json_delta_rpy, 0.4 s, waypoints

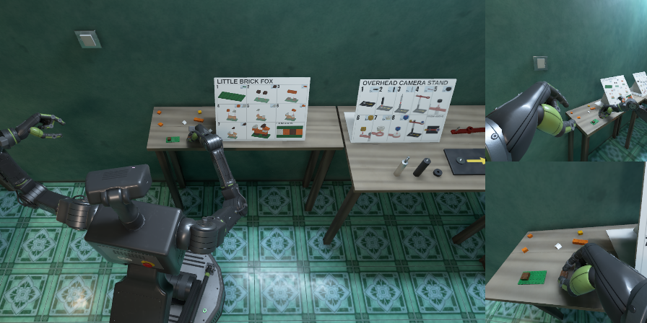R 575 6 793, -1 70 -72, 100 0 -1, 3, tips 16 35 123, 16 61 124, 7 44 69, -10 41 62, -22 40 56. L 305 389 1097, 33 -71 -62, -88 0 -47, 16, tips 15 -25 125, 15 -69 126, 6 -43 74, -10 -40 66, -21 -39 59. Base. Camera -354 -431 2108, 54 10 -84, 19 -98 0

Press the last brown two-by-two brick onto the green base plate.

{"right": {"position": {"x": 0.0, "y": 0.0, "z": 0.3}, "rotation": {"roll": 0.4, "pitch": -0.2, "yaw": 0.5}, "grip": 0.00, "thumb": {"thumb_x": -0.1, "thumb_y": 2.1, "thumb_z": 0.0}, "index": {"index_x": -0.2, "index_y": -2.2, "index_z": 0.0}, "middle": {"middle_x": 0.0, "middle_y": -0.1, "middle_z": -3.8}, "ring": {"ring_x": 0.0, "ring_y": -0.1, "ring_z": -2.9}, "little": {"little_x": 0.6, "little_y": 0.7, "little_z": -3.2}}, "left": {"position": {"x": 44.0, "y": -44.6, "z": -45.0}, "rotation": {"roll": 0.2, "pitch": 0.0, "yaw": -0.1}, "thumb": {"thumb_x": 0.2, "thumb_y": -0.1, "thumb_z": 0.0}, "index": {"index_x": -0.2, "index_y": -0.6, "index_z": 0.8}, "middle": {"middle_x": 0.0, "middle_y": 0.0, "middle_z": 0.1}, "ring": {"ring_x": -0.1, "ring_y": -0.8, "ring_z": 0.1}, "little": {"little_x": -0.3, "little_y": -0.2, "little_z": -0.4}}, "base": {"forward": 0.3, "left": -0.5, "turn_left": 0.0}}
